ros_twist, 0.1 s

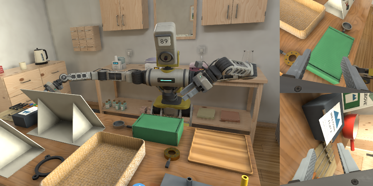R 390 -814 111, 77 -37 -52, 54 -6 84, 43. L 486 156 240, 18 -77 -62, -97 -23 0, 60. Base. Camera 1303 232 559, -88 -31 -35, -31 95 -6

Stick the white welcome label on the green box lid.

right_twist: {linear: {x: -0.003, y: -0.003, z: -0.002}, angular: {x: 0.00, y: 0.00, z: 0.00}}
right_gripper: {position: 0.043}
left_twist: {linear: {x: 0.000, y: 0.000, z: 0.000}, angular: {x: 0.00, y: 0.00, z: 0.00}}
left_gripper: {position: 0.060}
cmd_vel: {linear: {x: 0.000, y: 0.000}, angular: {z: 0.00}}
